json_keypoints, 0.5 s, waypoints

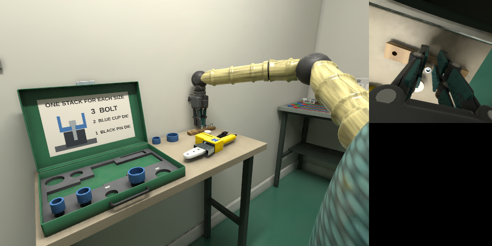R 754 -625 850, 1 0 -100, -26 -97 0, 18. Base. Camera 202 214 1142, 59 -76 -28, -79 -61 -2
{"arm": {"points": [753.4, -625.1, 969.6, 759.1, -607.0, 849.6, 749.3, -643.8, 849.6]}, "base": [0.0, 0.0, 0.000]}

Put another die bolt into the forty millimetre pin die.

{"arm": {"points": [753.1, -624.5, 969.8, 756.6, -615.1, 849.8, 751.4, -634.5, 849.8]}, "base": [0.1, 0.0, 0.000]}
